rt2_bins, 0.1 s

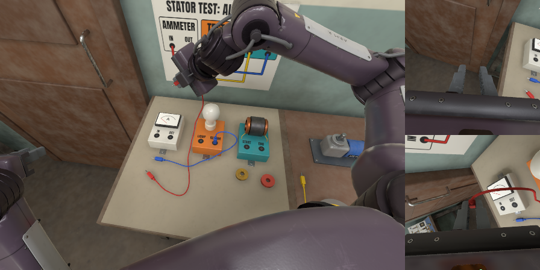R 552 -124 254, 65 27 -71, -61 -37 -70, 11. L 483 269 206, 74 -20 -64, -26 -97 1, 24. Base. Head -21 54. Camera 123 -27 597, 55 -21 -81, -36 -93 0

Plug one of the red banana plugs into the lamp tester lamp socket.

0 118 128 129 115 126 133 254 128 128 128 128 128 128 200 128 128 128 128 128
